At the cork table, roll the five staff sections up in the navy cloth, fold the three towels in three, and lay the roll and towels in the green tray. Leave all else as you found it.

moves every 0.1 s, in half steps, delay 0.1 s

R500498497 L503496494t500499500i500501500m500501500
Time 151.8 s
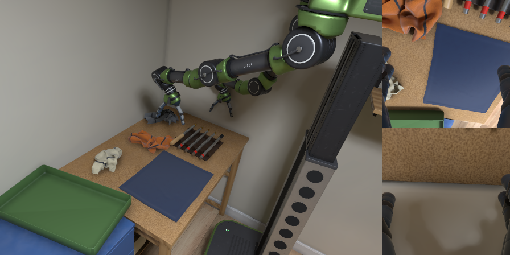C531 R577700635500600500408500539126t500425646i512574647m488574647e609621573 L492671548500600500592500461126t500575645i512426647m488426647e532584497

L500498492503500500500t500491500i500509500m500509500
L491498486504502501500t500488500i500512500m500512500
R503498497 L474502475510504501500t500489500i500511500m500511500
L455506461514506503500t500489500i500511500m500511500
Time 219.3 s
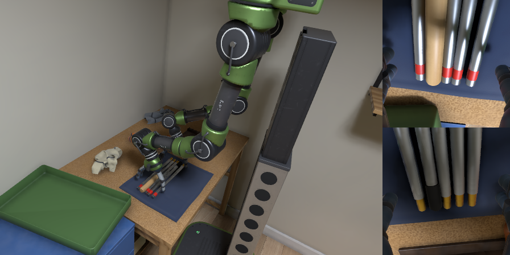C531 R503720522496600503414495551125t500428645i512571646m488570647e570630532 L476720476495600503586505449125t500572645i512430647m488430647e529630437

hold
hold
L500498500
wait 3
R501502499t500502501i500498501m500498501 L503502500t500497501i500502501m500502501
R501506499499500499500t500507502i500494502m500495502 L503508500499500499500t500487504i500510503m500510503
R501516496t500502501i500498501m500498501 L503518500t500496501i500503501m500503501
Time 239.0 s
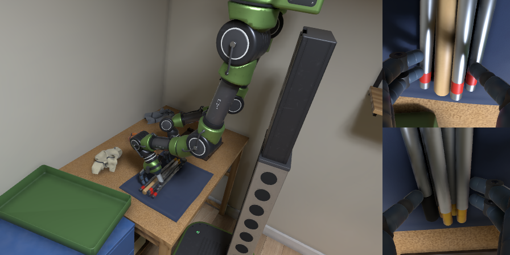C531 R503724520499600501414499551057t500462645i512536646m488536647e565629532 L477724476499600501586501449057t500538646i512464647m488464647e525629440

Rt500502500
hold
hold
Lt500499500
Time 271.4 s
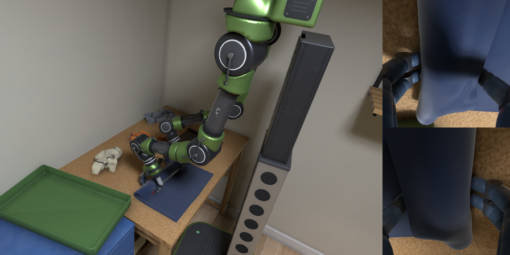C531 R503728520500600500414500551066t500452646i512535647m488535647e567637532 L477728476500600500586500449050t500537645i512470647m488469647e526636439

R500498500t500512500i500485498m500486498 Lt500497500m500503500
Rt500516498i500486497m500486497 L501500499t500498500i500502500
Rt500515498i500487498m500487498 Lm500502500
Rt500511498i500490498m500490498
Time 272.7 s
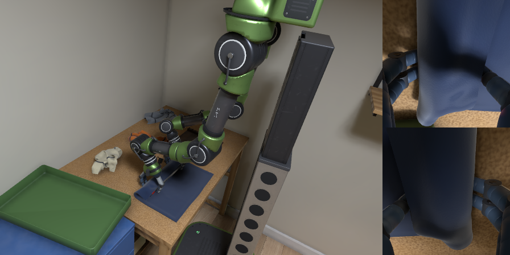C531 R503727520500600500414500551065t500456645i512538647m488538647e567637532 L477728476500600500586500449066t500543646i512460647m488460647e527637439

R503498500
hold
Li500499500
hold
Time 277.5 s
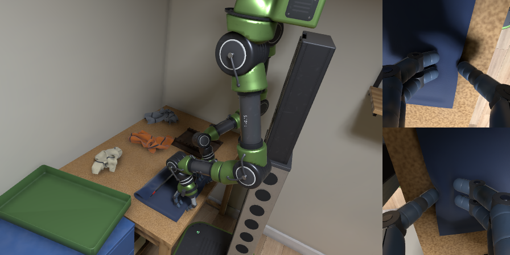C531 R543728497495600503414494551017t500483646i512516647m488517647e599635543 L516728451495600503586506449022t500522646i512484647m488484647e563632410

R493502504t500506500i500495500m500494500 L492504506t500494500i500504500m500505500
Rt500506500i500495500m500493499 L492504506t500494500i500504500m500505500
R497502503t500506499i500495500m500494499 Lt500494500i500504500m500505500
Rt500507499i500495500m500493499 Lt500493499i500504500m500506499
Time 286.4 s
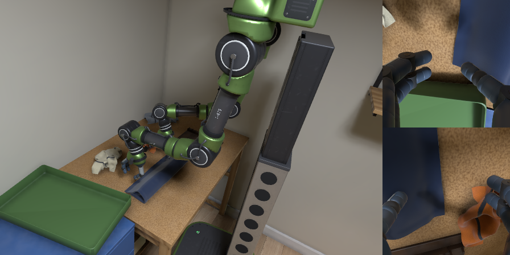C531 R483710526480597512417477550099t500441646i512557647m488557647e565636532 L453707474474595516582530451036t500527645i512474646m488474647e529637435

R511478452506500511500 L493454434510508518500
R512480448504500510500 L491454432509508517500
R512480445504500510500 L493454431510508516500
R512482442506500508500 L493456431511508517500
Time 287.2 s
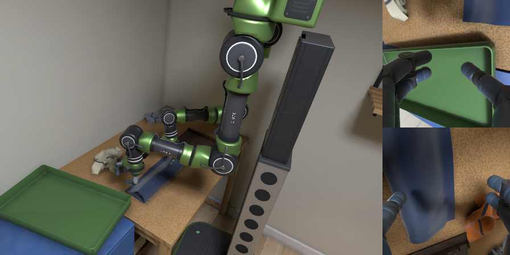C531 R486704507470593519420464548099t500441646i512558647m488557647e572637530 L449692451459586532568552448036t500527645i512474646m488474647e545637430

R508498472 L497482472
R506498486 L500490486
hold
hold
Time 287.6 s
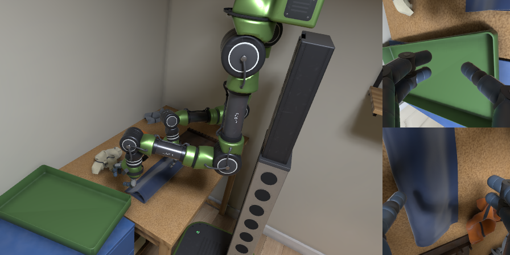C531 R487703503468593519420462547099t500441646i512558647m488557647e572637529 L448690448458584534566554448036t500527645i512474646m488474647e546637430

hold
R503502497499502499500t500505500i500496500m500496500 L503498500
R504508493499502496500
R508516486494502492500t500502500i500499500m500498500
R511522480493502487500t500509501i500493501m500492501
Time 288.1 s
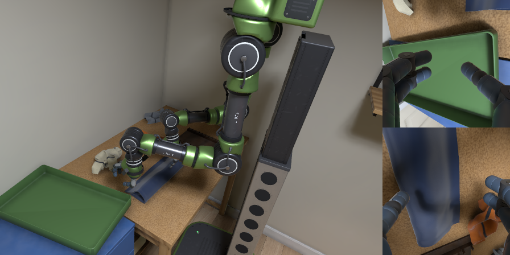C531 R487704503469593519420464548093t500445646i512555647m488554647e572637529 L448690448458584534566554448036t500527645i512474646m488474647e546637430

R513530479490504484500t500504500i500497500m500497500
R513536479489504483500t500510500i500492500m500493500
R511542483487506482500t500496499i500502499m500503499
R508544489487504482500m500503500
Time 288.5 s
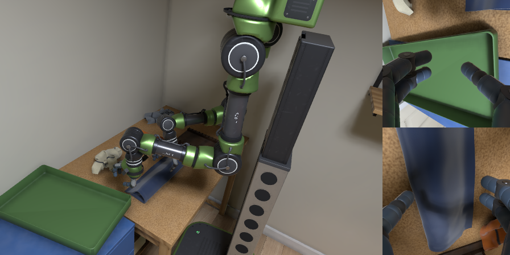C531 R489710499478597514418474552080t500452646i512549647m488549647e568637528 L448690448458584534566554448036t500527645i512474646m488474647e546637430

R507546493487502482500t500494500i500504500m500504500
R506548497489500483500
R504548499490500484500
R503548500491500486500
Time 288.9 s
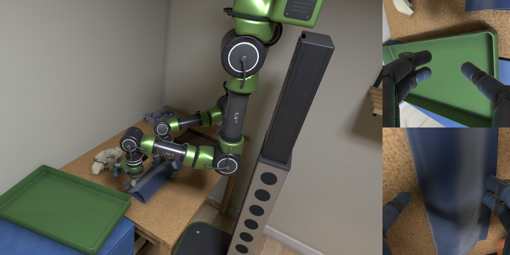C531 R490718497489599507417487554090t500446646i512553647m488553647e562636527 L448690448458584534566554448036t500527645i512474646m488474647e546637430

R503546500491500489500
R501540501494500492500
R501530501496500496500
R503518503497500497500
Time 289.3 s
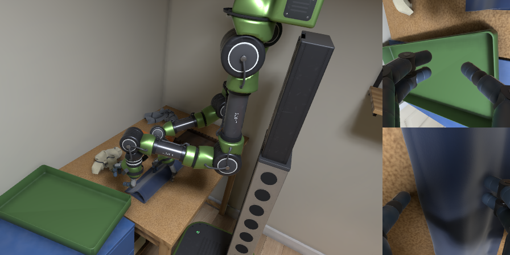C531 R490726497496600503416495554090t500446646i512553647m488553647e555634525 L448690448458584534566554448036t500527645i512474646m488474647e546637430

R501510501
hold
hold
hold
Rt500504500i500496500m500496500
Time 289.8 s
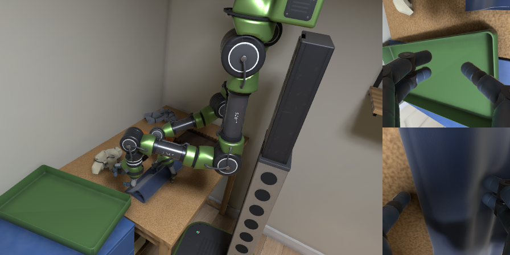C531 R490728497496600502416496555090t500446646i512553647m488553647e553633525 L448690448458584534566554448036t500527645i512474646m488474647e546637430

Rt500511500i500488500m500488500
Rt500511500i500488500m500488500
R506500500500500497500t500511500i500488500m500488500
R506500500t500512500i500488500m500488500
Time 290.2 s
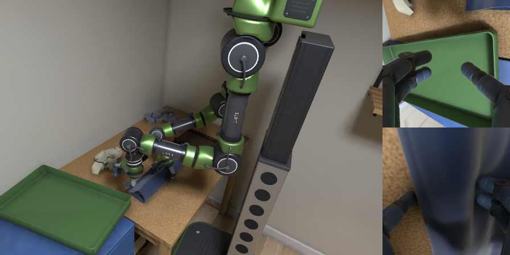C531 R490728497496600502416496555072t500456646i512545647m488545646e553633525 L448690448458584534566554448036t500527645i512474646m488474647e546637430

Rt500512500i500488500m500488500
Rt500511500i500488500m500488500
Rt500501499i500497500m500496500
Rt500508498i500494499m500494499
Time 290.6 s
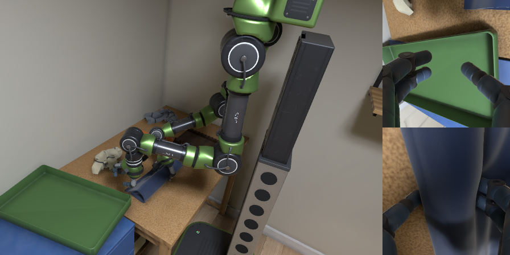C531 R490728497497600502416496555058t500463646i512538647m488539647e552633525 L448690448458584534566554448036t500527645i512474646m488474647e546637430

Rt500515496i500489498m500488498
Rt500520495i500485497m500484497
hold
Ri500485498
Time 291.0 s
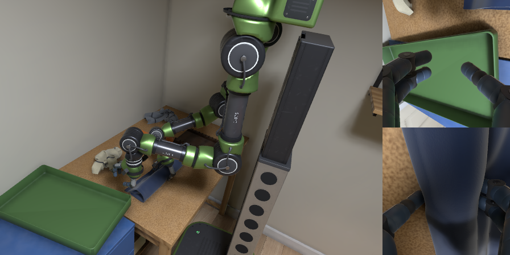C531 R490728497497600502416496555054t500467645i512538646m488538646e552633525 L448690448458584534566554448036t500527645i512474646m488474647e546637430

hold
hold
hold
hold
hold
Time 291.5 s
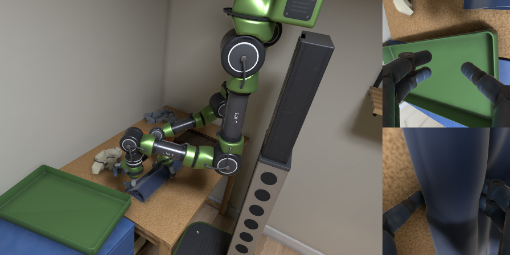C531 R490728497497600502416496555054t500467644i512538647m488539646e552633525 L448690448458584534566554448036t500527645i512474646m488474647e546637430

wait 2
R504496501500500500500t500521495i500480497m500480497
R503492500t500523494i500480496m500479496
R503488500501500501500i500479496
R503482500501500504500m500479496
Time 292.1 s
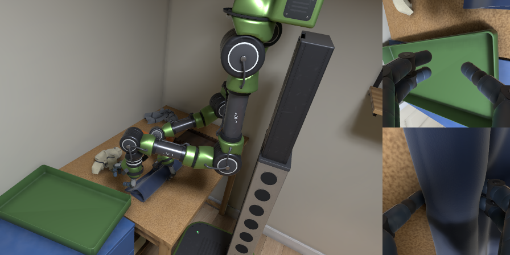C531 R490727498497600503416496555053t500467644i512538647m488538646e553633525 L448690448458584534566554448036t500527645i512474646m488474647e546637430

R503478500
R503476500503500506500
R501476501503500506500
R503476500503500506500
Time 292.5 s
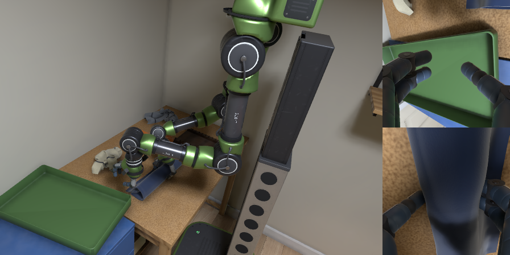C531 R491724497494600504416493554053t500467644i512538647m488538646e556634526 L448690448458584534566554448036t500527645i512474646m488474647e546637430

R500478500503500506500
R500484500
R501488501
hold
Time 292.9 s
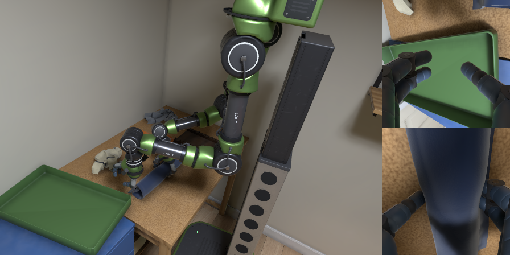C531 R490721498492600506417490554053t500467644i512538647m488538646e559635526 L448690448458584534566554448036t500527645i512474646m488474647e546637430

hold
hold
hold
hold
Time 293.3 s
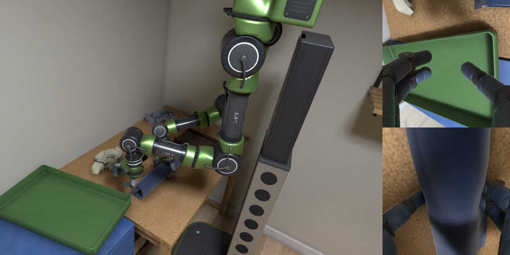C531 R490721498492600506417490554053t500467644i512538647m488538646e559635526 L448690448458584534566554448036t500527645i512474646m488474647e546637430

R501496499501500501500
R503488500501500504500
R506476503504500507500
R509460508506496511500
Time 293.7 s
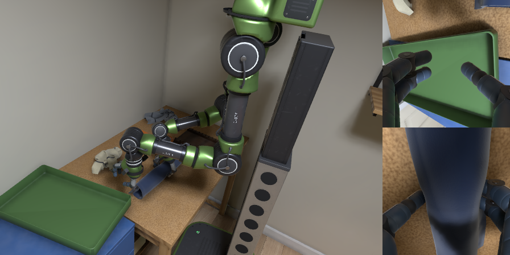C531 R490720498491599506417489554053t500467644i512538647m488538646e559635526 L448690448458584534566554448036t500527645i512474646m488474647e546637430

R513448515509494514500
R523444531510486516500
R531448548509478514500
R538456563507472513500
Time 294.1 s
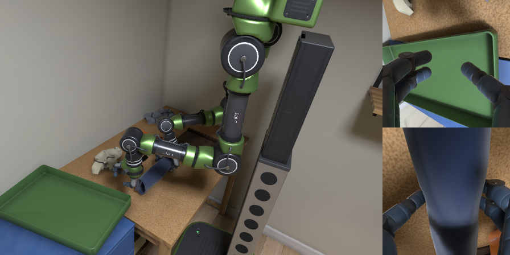C531 R492712501482598510415480549053t500467644i512538647m488538646e567636528 L448690448458584534566554448036t500527645i512474646m488474647e546637430

R543464576506470511500
R544472578504470510500m500479496
R544480578506470508500
R540488573503468506500
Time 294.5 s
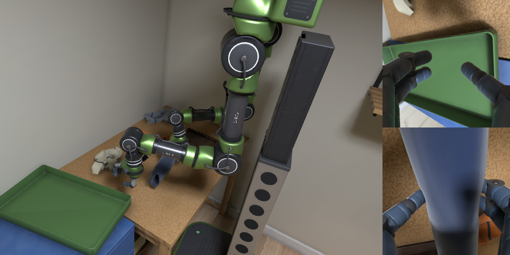C531 R500706515474596508409472531053t500467645i512537647m488538646e583638533 L448690448458584534566554448036t500527645i512474646m488474647e546637430

R537492571503468503500t500523493
R537492568501468501500
R536492566503468500500
R536494566503468500500
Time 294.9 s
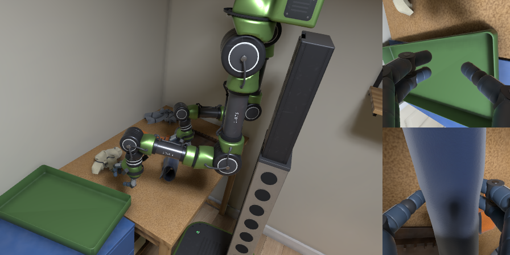C531 R505705526471596504406471515053t500467645i512537647m488538646e589637533 L448690448458584534566554448036t500527645i512474646m488474647e546637430

R536494566501466499500
R536494566500466500500
R536494566500466500500
R536496566501468501500
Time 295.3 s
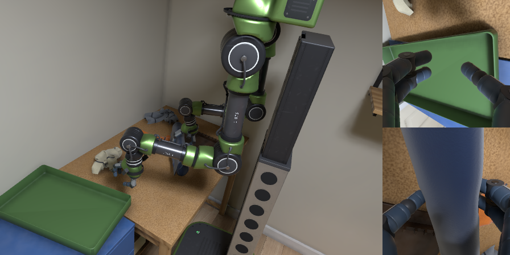C531 R512704538471596497405471493053t500467645i512537647m488538646e597636531 L448690448458584534566554448036t500527645i512474646m488474647e546637430

R537496568503468500500
R539496566503468500500
R539496569503468500500
R540498571503468500500
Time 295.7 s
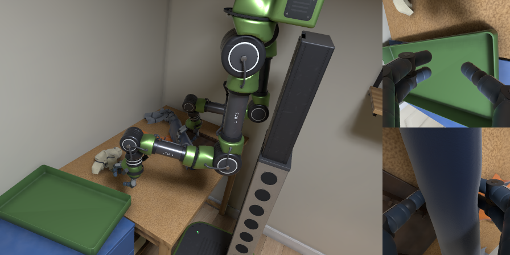C531 R517704549472596493407471477053t500467645i512536647m488538647e599636528 L448690448458584534566554448036t500527645i512474646m488474647e546637430

R543498573501468499500
R546498573503466497500
R548498573503466497500
R548498573504466499500
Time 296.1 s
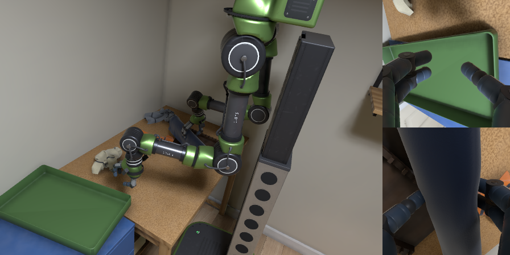C531 R525704563475596487414472457053t500467645i512536647m488539647e600635522 L448690448458584534566554448036t500527645i512474646m488474647e546637430

R550500575504468499500
R551500576504468499500
R554502576503468497500
R554500576504468496500
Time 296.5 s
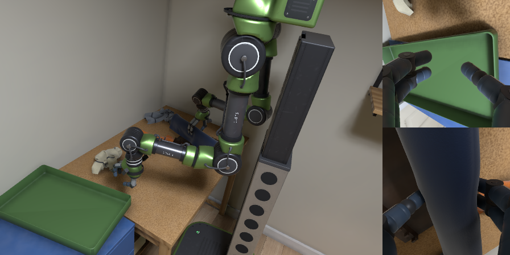C531 R534705575479596483424473441053t500467645i512536647m488539647e597635518 L448690448458584534566554448036t500527645i512474646m488474647e546637430

R553502578506468497500
R554502579504466499500
R556502578504468499500
R557502579504472496500
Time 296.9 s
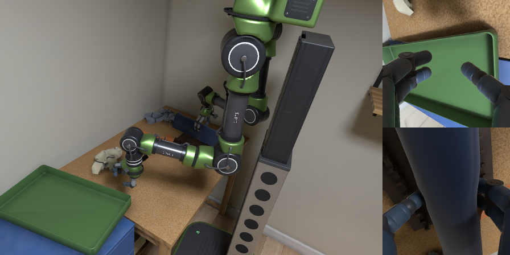C531 R543706589483597481437474427053t500467645i512536647m488539647e592636518 L448690448458584534566554448036t500527645i512474646m488474647e546637430

R557502582507480496500
R560506582507486496500t500516495i500485496m500483496
R560510582507488496500t500487506i500505503m500504503
R561514580507490496500t500484508m500508504
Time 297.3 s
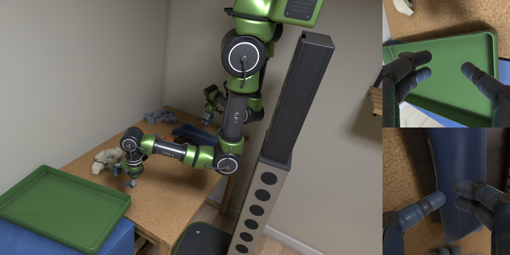C531 R552706601487597482444478420007t500491638i512515642m488515642e587637520 L448690448458584534566554448036t500527645i512474646m488474647e546637430

R551512570506492497500t500485506
R533506544
hold
R504500501
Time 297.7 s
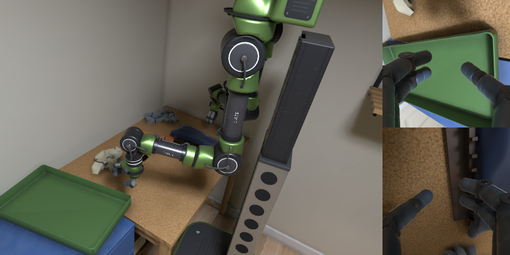C531 R560708612489598483447480418033t500474645i512524646m488525646e583637526 L448690448458584534566554448036t500527645i512474646m488474647e546637430

R501498499501500499500
hold
hold
R500498497500504500500t500498500i500502500m500502500
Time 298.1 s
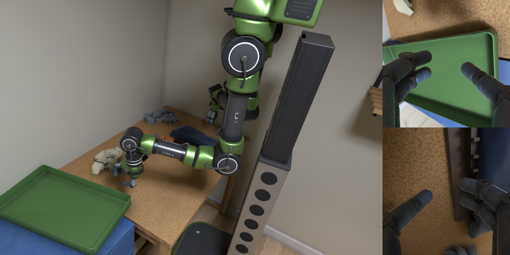C531 R560708612490598484447481417033t500474645i512525646m488525646e583637526 L448690448458584534566554448036t500527645i512474646m488474647e546637430

R497498492500508500500t500492500i500508500m500508500
R493498484499514501500t500492500m500508500
R489498475499520501500
R486498469499528501500i500503500
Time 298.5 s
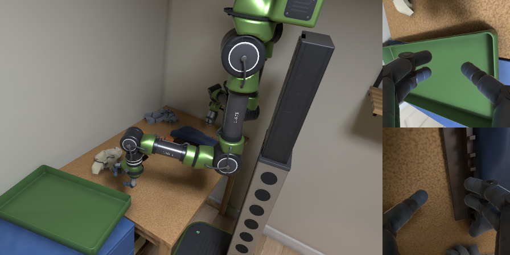C531 R559708611489598484442480421047t500467645i512531646m488531647e583637525 L448690448458584534566554448036t500527645i512474646m488474647e546637430

R481496465499534501500
R480496463499536501500
R479496462499536501500
R479498462499536501500
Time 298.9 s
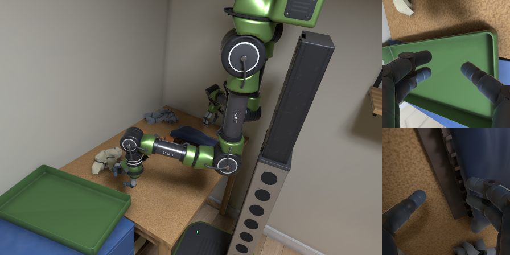C531 R555708605485598486428480433050t500466645i512533646m488533647e585637523 L448690448458584534566554448036t500527645i512474646m488474647e546637430

R480498463499536501500
R480498466499536501500
R480498466499536501500
R480500466499536501500
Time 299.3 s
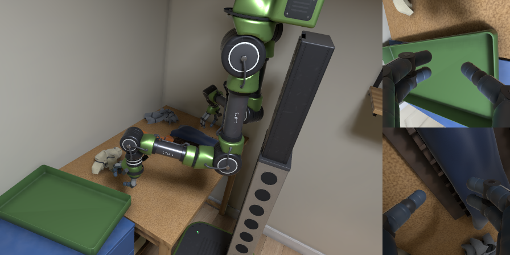C531 R551707599482598489416479450050t500466645i512533646m488533647e587637521 L448690448458584534566554448036t500527645i512474646m488474647e546637430

R481500465499536501500
R481500465499536501500
R481500465499536501500
R481500468499536501500
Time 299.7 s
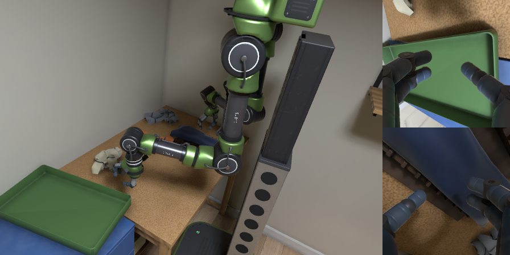C531 R547707592479598494406478472050t500466645i512533646m488533647e589636520 L448690448458584534566554448036t500527645i512474646m488474647e546637430

R481500468499536501500
R480500469500536500500
R481502468500538500500
R483504469500536500500
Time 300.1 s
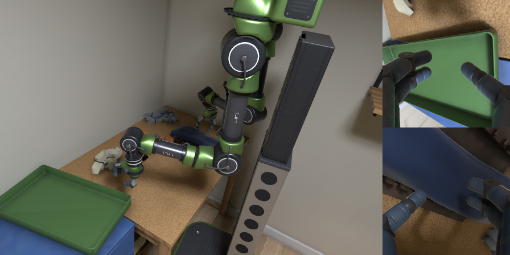C531 R544708588478598498403478491050t500466645i512533646m488533647e591636519 L448690448458584534566554448036t500527645i512474646m488474647e546637430

R483504469499536501500
R483504469499536501500
R483506469497536500500
R483506469499536499500
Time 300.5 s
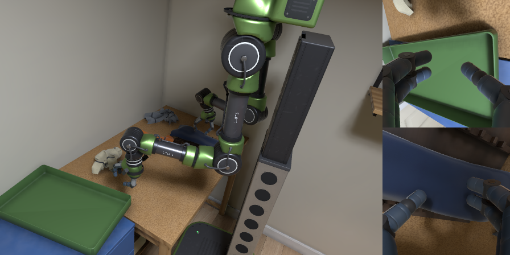C531 R541708583478598503403478512050t500466645i512533646m488533647e592636520 L448690448458584534566554448036t500527645i512474646m488474647e546637430

R481506470499536499500
R483506472500536500500
R484508473500536500500
R486508475500534500500
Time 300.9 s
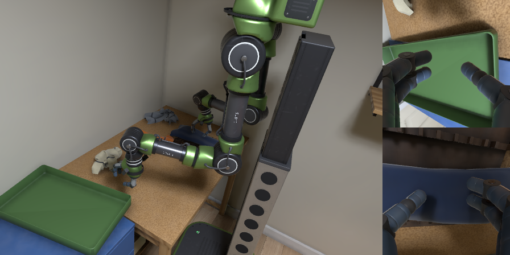C531 R537710578480598508408479533050t500466645i512533646m488533647e593636520 L448690448458584534566554448036t500527645i512474646m488474647e546637430

R486506477499530501500
R489504483499522501500
R494502489499514501500
R499502493500508500500
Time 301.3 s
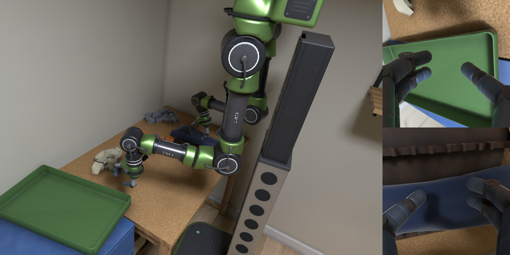C531 R535711574482598510415479548050t500466645i512533646m488533647e594636521 L448690448458584534566554448036t500527645i512474646m488474647e546637430

hold
hold
hold
R501502504499500499500
R501504513497500497500
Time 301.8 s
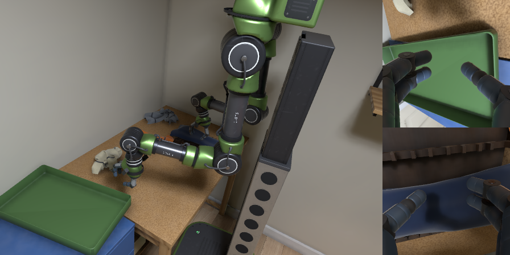C531 R535711574482598511416479550050t500466645i512533646m488533647e594636521 L448690448458584534566554448036t500527645i512474646m488474647e546637430

R500510523496500493500
R500518531493500490500
R499526535491500486500
R499534535490500484500
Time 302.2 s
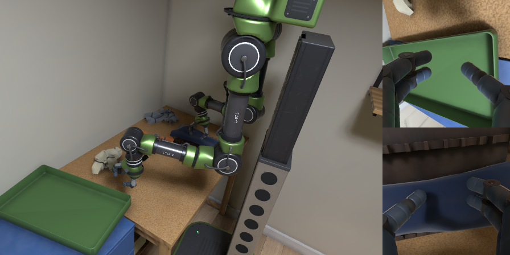C531 R535713578486599508415484551050t500466645i512533646m488533647e590637524 L448690448458584534566554448036t500527645i512474646m488474647e546637430

R499536530491500483500
R500536523491500486500
R500526514494500489500
R499518507496500493500
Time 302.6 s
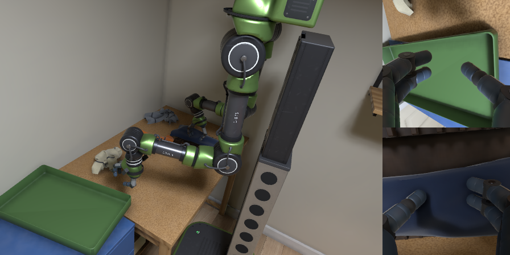C531 R534720583496600502414496551050t500466645i512533646m488533647e580638533 L448690448458584534566554448036t500527645i512474646m488474647e546637430

hold
hold
hold
hold
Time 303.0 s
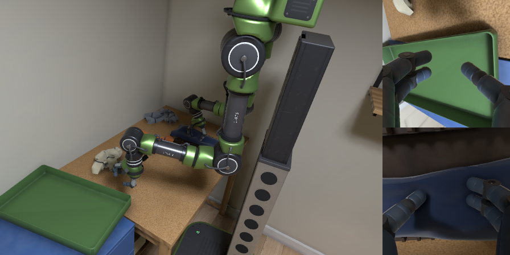C531 R534721583498600501414498551050t500466645i512533646m488533646e579638535 L448690448458584534566554448036t500527645i512474646m488474647e546637430

hold
R503504500
R503506500
hold
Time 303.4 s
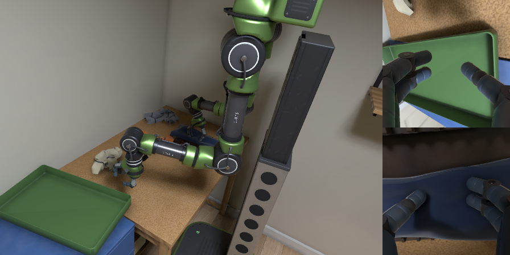C531 R534722583498600501414498551050t500466645i512533646m488533646e579638535 L448690448458584534566554448036t500527645i512474646m488474647e546637430

hold
Rt500500501m500501501
hold
hold
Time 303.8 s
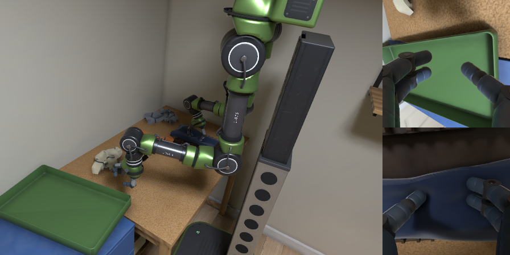C531 R534722583498600501414498551050t500466646i512533646m488533647e579638535 L448690448458584534566554448036t500527645i512474646m488474647e546637430

hold
R501504499
R500508500
Rt500500499
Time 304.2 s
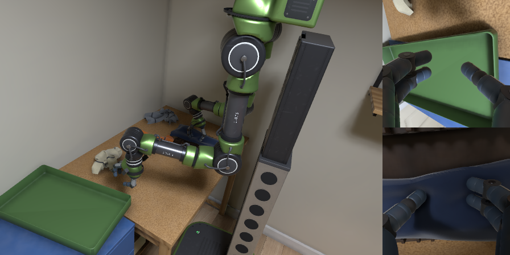C531 R534722583498600501414498551050t500466646i512533646m488533647e579638535 L448690448458584534566554448036t500527645i512474646m488474647e546637430

R503506500
Rm500502500
hold
R503504500499500499500
hold
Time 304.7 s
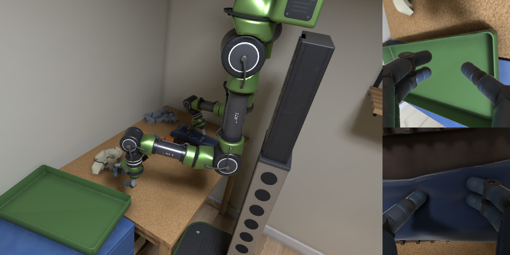C531 R534723583498600501414497551050t500466645i512533646m488533647e579638535 L448690448458584534566554448036t500527645i512474646m488474647e546637430

hold
hold
Rt500504500i500495500m500496500
Rm500495500
Rt500504500
